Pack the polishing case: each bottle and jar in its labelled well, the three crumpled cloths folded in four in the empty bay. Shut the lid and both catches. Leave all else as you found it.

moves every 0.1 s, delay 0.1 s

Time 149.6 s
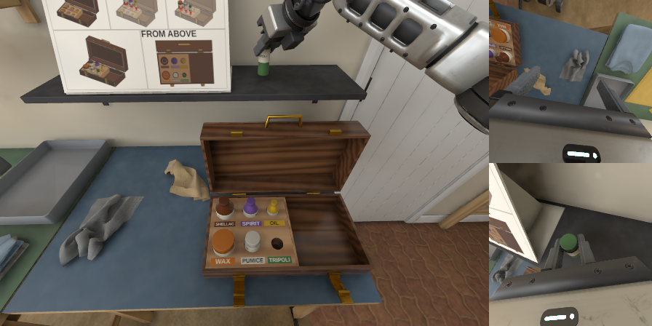C545 R509534386459565564584500554028e579524302 L401546293500600500400500498110e367524237 E500545

R520498463500496500500
R518499461500494500500
R516501460499492500500
R513502459499490500500e530503477
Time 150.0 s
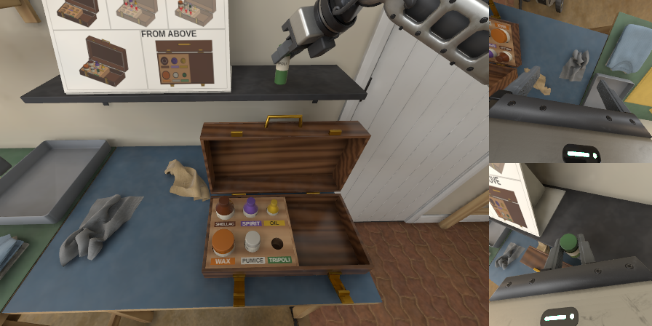C545 R518534369456565562581499558028e595526294 L401546293500600500400500498110e367524237 E500545

R511504459500488500500
R510504458500487500500
R510504457499486500500
R509504457499486500500
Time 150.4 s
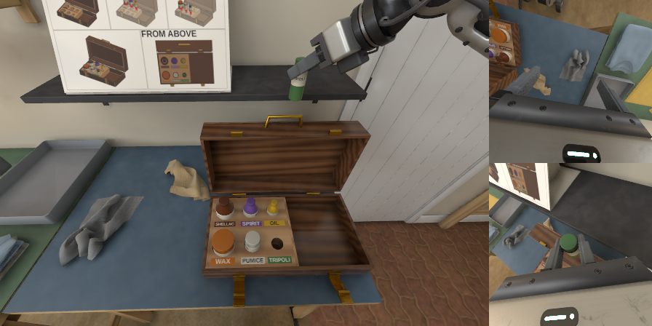C545 R524535351447565554571499571028e607529284 L401546293500600500400500498110e367523237 E500545

R509505459500486500500
R508507460500486500500
R505513463500486501500
R502520468500485501500
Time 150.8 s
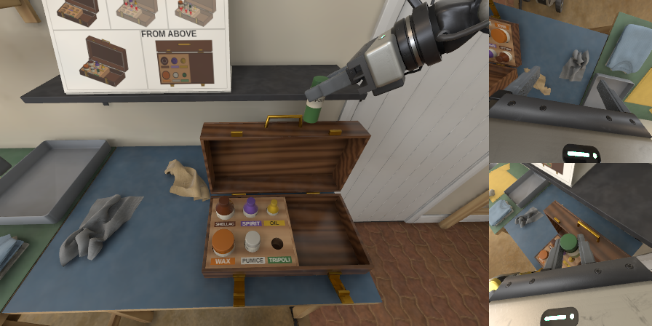C545 R528538333437566542555500583028e616531272 L401546293500600500400500498110e367524237 E500545

R499527473500485500500
R497533477500484500500
R496537478500484500500
R496538479500485500500
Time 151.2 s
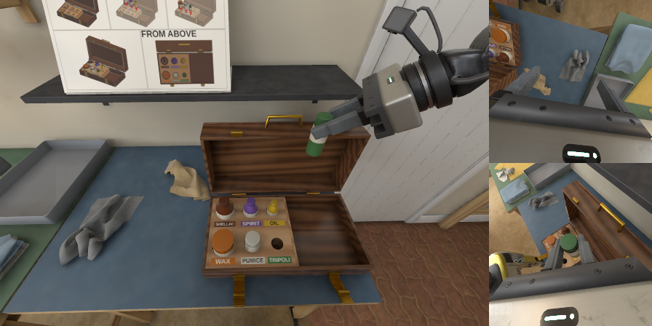C545 R528550320429565526535500594028e621535263 L401546293500600500400500498110e367523237 E500545

R494538480500485500500
R493538481500486500500e500509497
R492539482500489500500e499507499
R490538484500492500500
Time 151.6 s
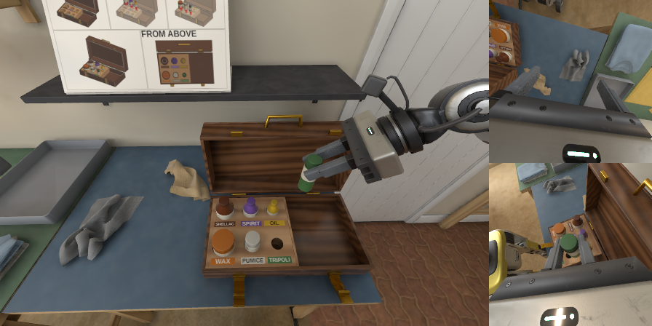C545 R525567311425565510513500599028e622540260 L401546293500600500400500498110e367524237 E500545

R487538486500495499500
R485537488500497499500
R486535489500498500500
R488534491500498500500
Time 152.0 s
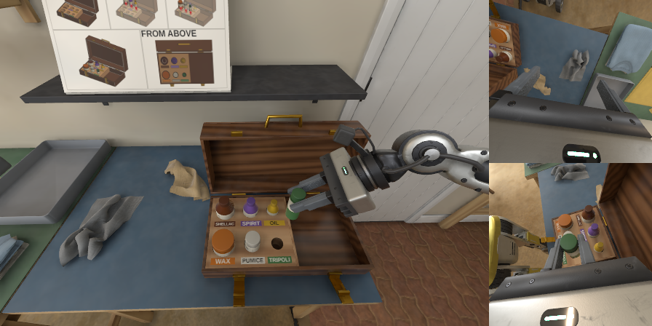C545 R520583305424565503504500600028e620545261 L401546293500600500400500498110e367523237 E500545

R492532494
R495529496
R498526498500500500500
R499524499
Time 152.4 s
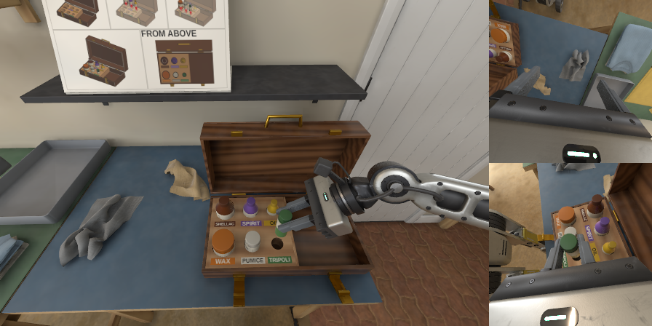C545 R516598302424565502502500600028e618551262 L401546293500600500400500498110e367523237 E500545

R500522501
R500519500
R501513500
R501508500
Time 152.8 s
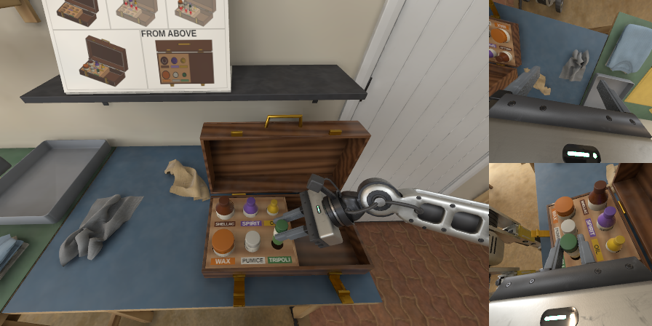C545 R515607302424565501502500600028e616555262 L401546293500600500400500498110e367523237 E500545

hold
hold
hold
R500500500
R500502500
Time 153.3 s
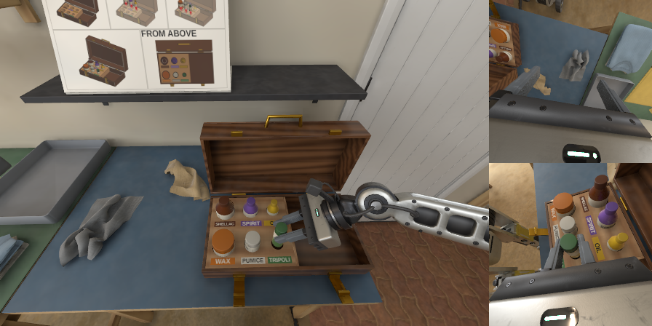C545 R516609302424565501502500600028e616556262 L401546293500600500400500498110e367523237 E500545

R501503500
R501504500
R501505500
R500506500
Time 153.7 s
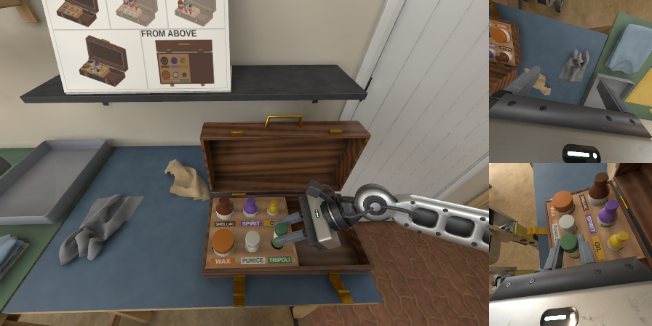C545 R516611302424565502502500600028e616556262 L401546293500600500400500498110e367523237 E500545

R500506500
R500506500
R500506500
R500506500
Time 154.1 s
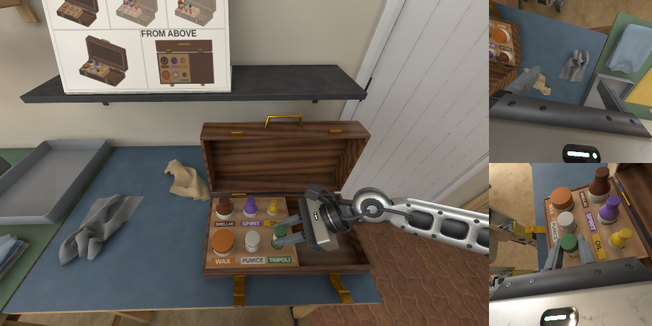C545 R516614302424565501502500600028e615558262 L401546293500600500400500498110e367523237 E500545

R500505500
R500505500
R500506500
R500506499
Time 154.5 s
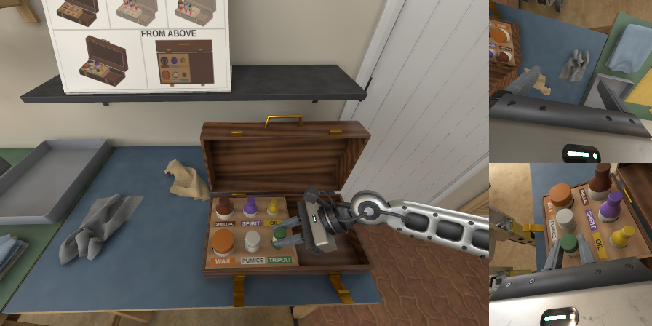C545 R516616302424565501502500600028e615559262 L401546293500600500400500498110e367523237 E500545

R500506500
R500506500
R500505500
R500505500
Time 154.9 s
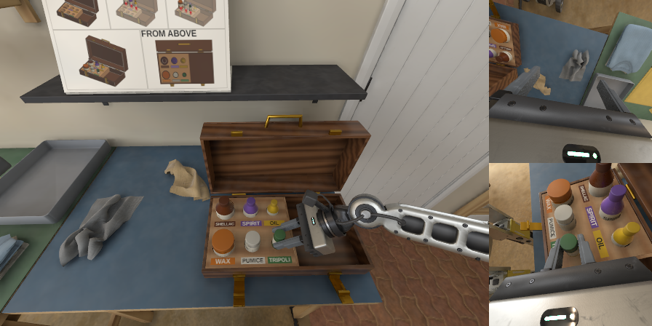C545 R516619302424565501502500600028e614560262 L401546293500600500400500498110e367523237 E500545

R500505500
R500506500
R500506500
R500505500
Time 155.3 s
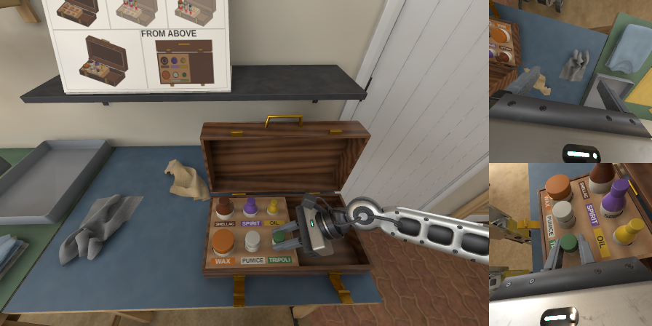C545 R516621302424565501502500600028e614561262 L401546293500600500400500498110e367523237 E500545

R500504500
hold
R500501500
hold
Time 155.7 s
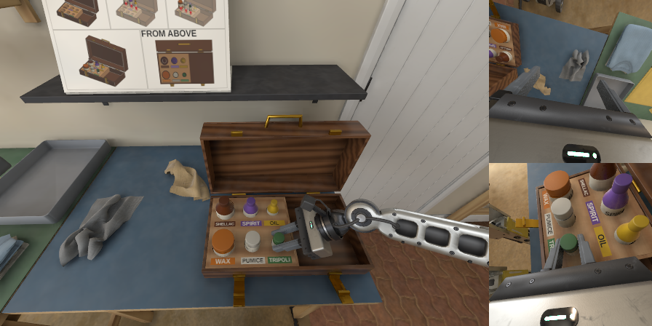C545 R516623302424565501502500600028e613562262 L401546293500600500400500498110e367523237 E500545

hold
hold
R500500500500500500516
hold
hold
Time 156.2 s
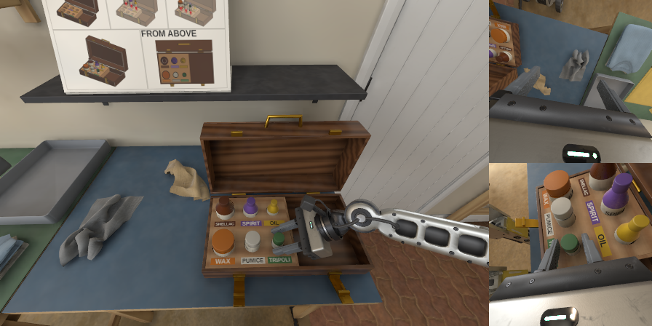C545 R516623302424565501502500600044e613562262 L401546293500600500400500498110e367523237 E500545

hold
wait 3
R501497500
R502493500
R504487501
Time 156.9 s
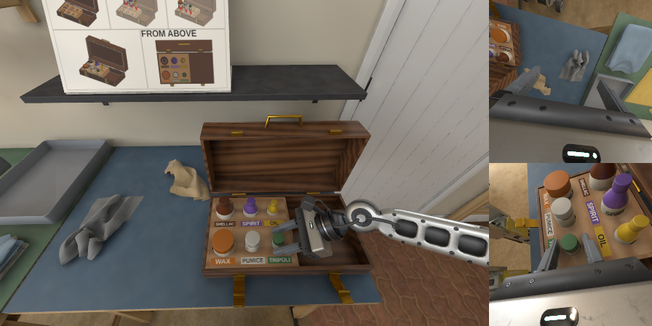C545 R516622302424565501502500600044e613562262 L401546293500600500400500498110e367523237 E500545

R506482501
R507478501
R508475500
R507474501
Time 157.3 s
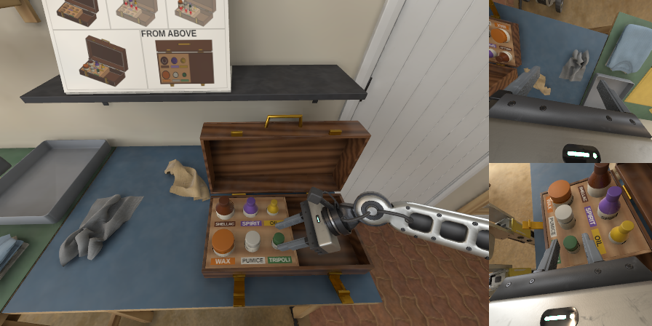C545 R519615302424565502502500600044e616558261 L401546293500600500400500498110e367523237 E500545

R507476501499501499503
R505479502498505498500
R503484503497508498500e504488499
R501489504496511496500e503490501
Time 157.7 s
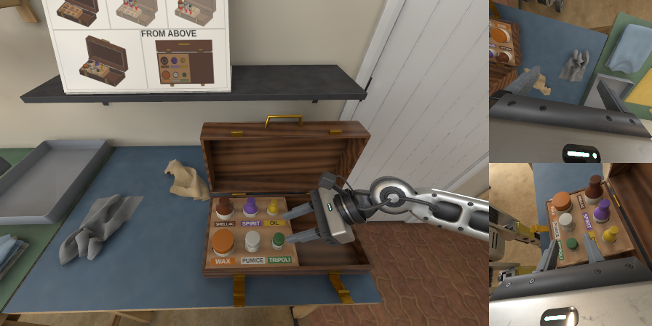C545 R521604302426567503505501600047e619552259 L401546293500600500400500498110e367523237 E500545

R499492504496514495500e501493503
R498494504495516495500
R498494504495517495500
R498494504495517494500
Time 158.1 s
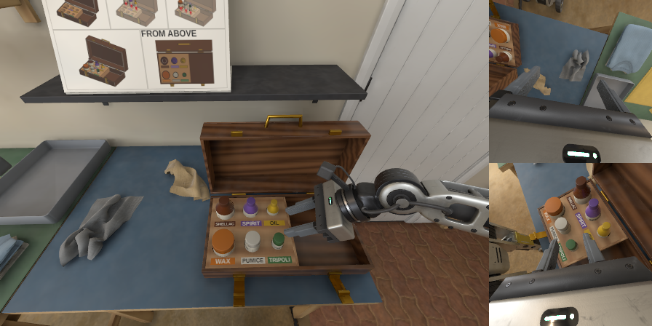C545 R521600304432572513525506597047e620549260 L401546293500600500400500498110e367523237 E500545

R499494504494516494500
R499494505494516495500
R499495504495517495500
R498495504495517495500
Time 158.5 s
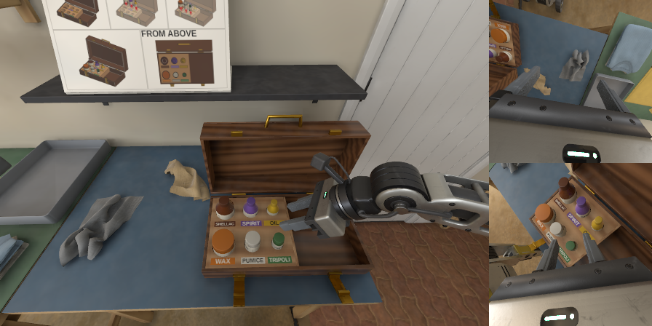C545 R521598306443579523549510587047e618550263 L401546293500600500400500498110e367523237 E500545

R498494504495517494500
R499494503495517494500
R500494503495517495500
R500495503495517495500
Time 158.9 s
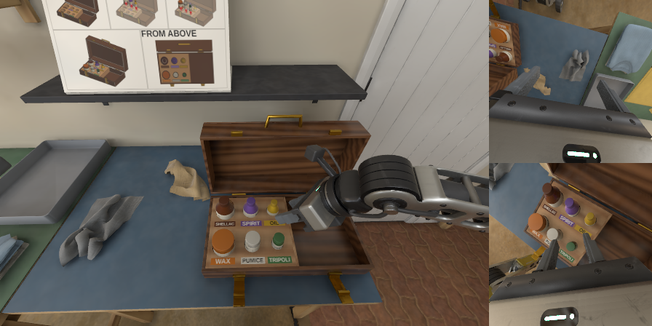C545 R520595308457585530570511571047e613552270 L401546293500600500400500498110e367523237 E500545

R499495503495516494500
R499494503494516494500
R499494502494516495500
R499494502495516495500
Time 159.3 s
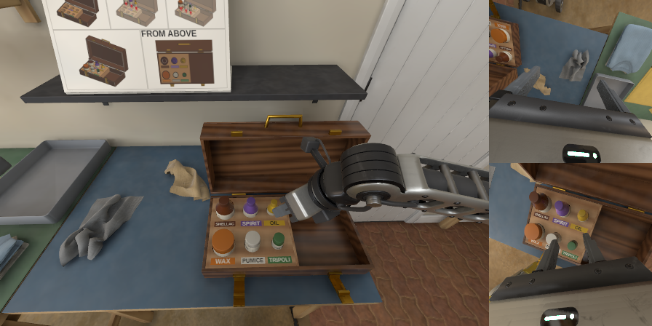C545 R520593309472591532586509550047e606554279 L401546293500600500400500498110e367523237 E500545

R499494502495516494500
R499494502495517494500
R499494502495517495500e480494518
R499495502495516496500e484489516
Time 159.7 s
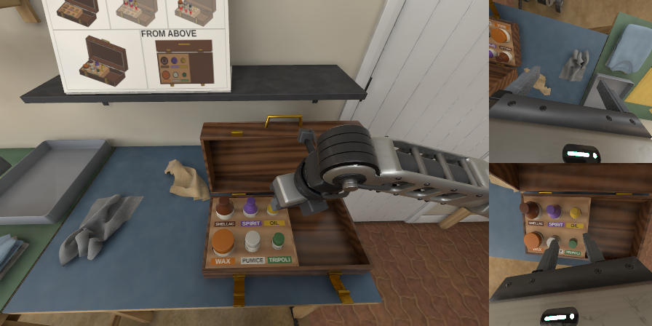C545 R520590310487595530596505526047e596555288 L401546293500600500400500498110e367523237 E500545

R498495501495516497500e486486515
R497496501496517499500e488485513
R497496501497518500500e491485511
R497496501497518501500e494488508
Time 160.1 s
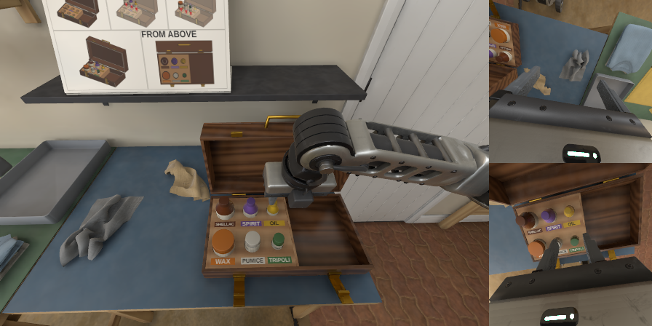C545 R519588310499597525600501501047e590549294 L401546293500600500400500498110e367524237 E500545

R496497501497517502500e494487507
R495497501497517503500e495485506
R495497501497517503500e495487505
R496497501497518502500e494492505
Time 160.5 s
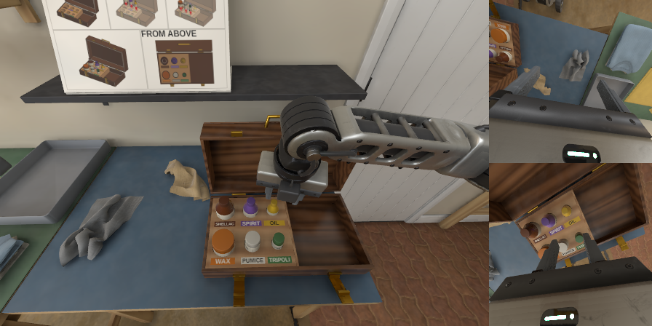C545 R517587311502598520597503474047e587543297 L401546293500600500400500498110e367523237 E500545

R496497500497518502500e494498504
R496496501497517502500e494494504
R496497501497517502500e494489504
R495497501497518502500e494492504
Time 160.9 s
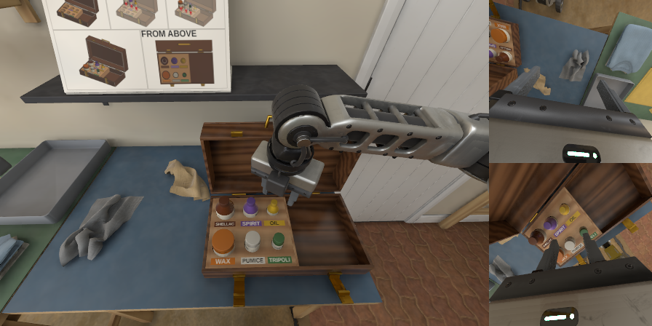C545 R515585311504599515586505449047e585540299 L401546293500600500400500498110e367523237 E500545

R495497501497518502500
R495497501497517502500
R496497501497517502500
R496497501497517502500
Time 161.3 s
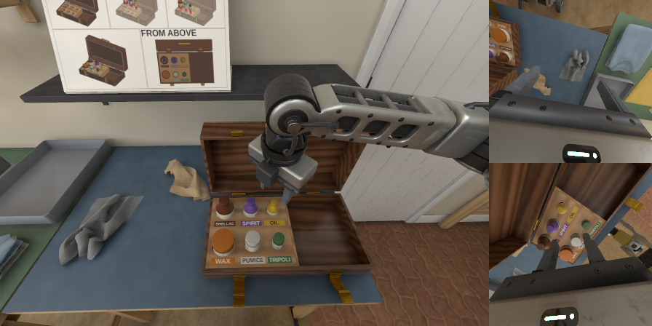C545 R513583312504599509569504428047e582538301 L401546293500600500400500498110e367523237 E500545

R495497501497518502500
R495497501497518502500
R495497501497517502500
R495497500498515502500
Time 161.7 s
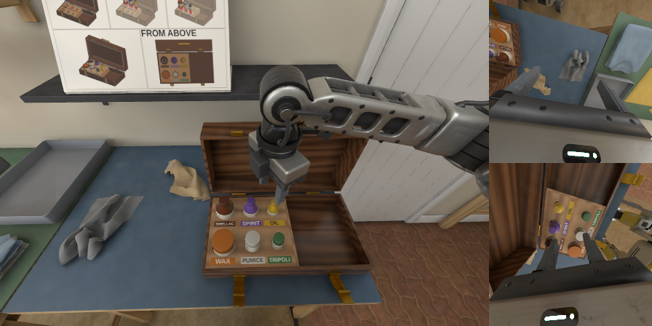C545 R511582312503600504547502412047e580539302 L401546293500600500400500498110e367523237 E500545

R496497500498513502500
R497498501498509501500
R498499501499506501500
hold
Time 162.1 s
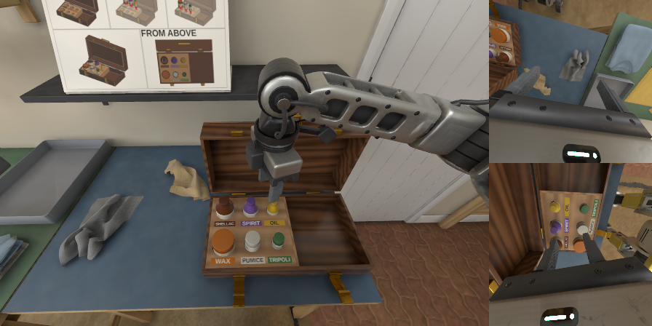C545 R509581312501600500529500404047e579539302 L401546293500600500400500498110e367523237 E500545

hold
B499500500
B492500500
B480500500
